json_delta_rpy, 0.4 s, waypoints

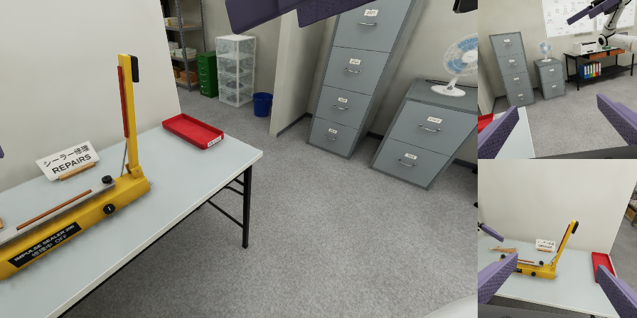R 360 -173 520, 79 50 -36, 52 -85 -5, 128. L 420 178 372, 14 -97 -20, -99 -15 3, 128. Base. Head -23 38. Camera 149 -34 531, 72 -31 -62, -39 -92 0

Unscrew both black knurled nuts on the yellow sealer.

{"right": {"position": {"x": 0.6, "y": 1.2, "z": 0.1}}, "left": {"position": {"x": -0.7, "y": 1.7, "z": 0.0}, "rotation": {"roll": 0.0, "pitch": 0.0, "yaw": 0.1}}, "base": {"forward": 31.1, "left": 0.0, "turn_left": 0.0}}
